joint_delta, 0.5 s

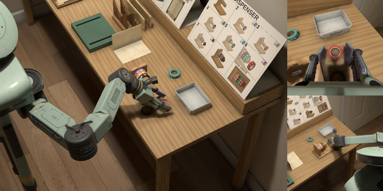R joints 87 106 -91 133 -124 66 83, 718 -182 43, 66 -26 -70, -38 -92 -1, 60. Torso joints 543. Base. Camera -11 -1215 1571, 34 55 -76, 85 -53 -1

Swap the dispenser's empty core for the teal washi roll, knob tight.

R517479573434708494468489 B500500500
